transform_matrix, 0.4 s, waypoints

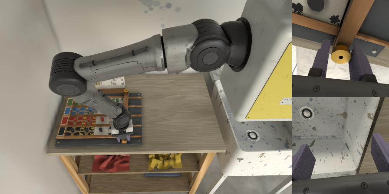R 222 -185 1028, -2 14 -99, -24 96 13, 94. L 131 484 873, 0 -1 -100, 14 -99 1, 34. Base. Camera -408 394 1743, 67 -2 -74, -2 -100 0
right matrix: -0.970 -0.244 -0.016 0.222 -0.244 0.960 0.135 -0.185 -0.018 0.135 -0.991 1.028; gripper: 0.094
left matrix: 0.990 0.144 0.001 0.131 0.144 -0.990 -0.006 0.484 0.001 0.006 -1.000 0.873; gripper: 0.034
base: 0.000 0.000 0.000

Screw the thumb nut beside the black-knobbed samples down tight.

right matrix: -0.970 -0.244 -0.016 0.221 -0.244 0.960 0.135 -0.185 -0.018 0.135 -0.991 1.028
left matrix: 0.513 0.859 -0.003 0.130 0.859 -0.513 -0.005 0.484 -0.006 -0.001 -1.000 0.873
